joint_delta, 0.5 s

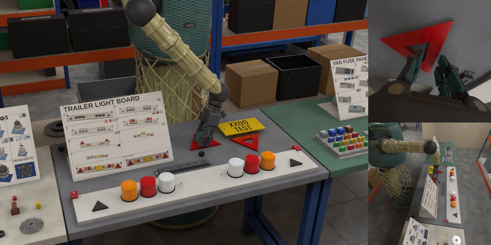R joints 102 17 39 107 -93 -59 -2, 627 -106 37, 0 -30 -95, 100 -1 0, 36. Torso joints 813. Base. Camera 2150 -792 1058, -81 32 -49, 36 93 1

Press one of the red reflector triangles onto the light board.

R495497496496495506503500 T498 B500500500
